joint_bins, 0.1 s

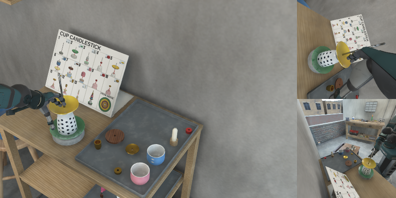R joints -39 -7 131 11 -32, 414 276 206, 36 -12 -92, 44 89 6, 96, tips 15 -16 121, 21 108 123, 4 109 124. Torso joints 501. Base. Camera 332 -766 1121, 31 70 -64, 92 -38 3

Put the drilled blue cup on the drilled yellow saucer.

137 131 127 127 141 255 128 130 129 128 128 128 128 128 128 128 128 128 128
